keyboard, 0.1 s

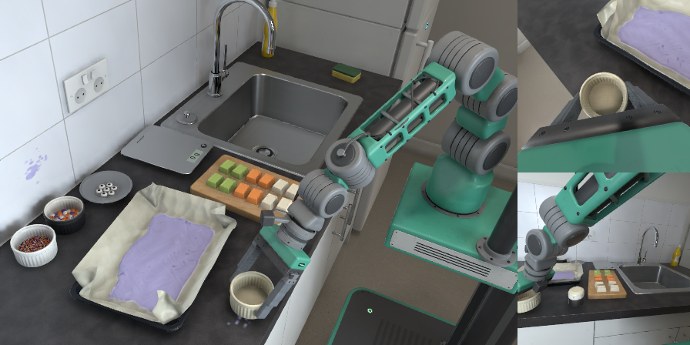R 48 833 655, -48 82 -31, -54 0 84, 88. Camera 867, 5 62 79, 100 -8 0

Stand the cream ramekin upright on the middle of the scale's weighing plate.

> a1 r17 w3 x10
